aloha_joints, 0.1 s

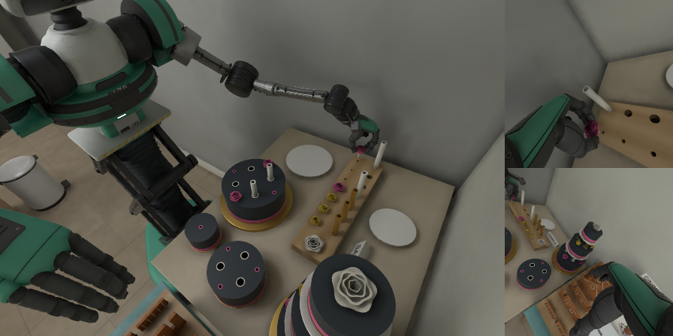R joints 62 63 -31 104 77 -84 6, 519 -294 375, 1 0 -100, 91 42 1, 96, tips 15 -12 123, 21 106 124, 4 106 125, -13 107 122, -28 104 102. L joints 46 27 -17 57 4 -69 48, 642 436 93, 0 0 -100, -70 -72 0, 26, tips 15 -25 124, 24 -65 126, 7 -67 126, -10 -40 62, -21 -39 56. Torso joints 282. Base. Camera 796 -237 678, -49 50 -71, 78 62 -11
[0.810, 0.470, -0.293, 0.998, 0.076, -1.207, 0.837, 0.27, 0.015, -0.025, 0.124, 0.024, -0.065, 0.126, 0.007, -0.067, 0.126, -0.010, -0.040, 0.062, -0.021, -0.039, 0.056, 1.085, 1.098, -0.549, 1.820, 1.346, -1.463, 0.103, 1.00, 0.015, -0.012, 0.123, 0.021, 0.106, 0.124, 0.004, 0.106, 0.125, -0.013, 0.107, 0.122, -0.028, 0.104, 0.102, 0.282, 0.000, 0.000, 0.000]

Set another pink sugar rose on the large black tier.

[0.749, 0.511, -0.286, 1.237, 0.102, -1.383, 0.861, 0.11, 0.016, -0.037, 0.121, 0.023, -0.059, 0.123, 0.007, -0.062, 0.124, -0.010, -0.040, 0.059, -0.020, -0.039, 0.054, 1.085, 1.100, -0.548, 1.822, 1.347, -1.463, 0.103, 1.00, 0.015, -0.012, 0.123, 0.021, 0.106, 0.124, 0.004, 0.106, 0.125, -0.013, 0.107, 0.122, -0.028, 0.104, 0.102, 0.282, 0.000, 0.000, 0.000]
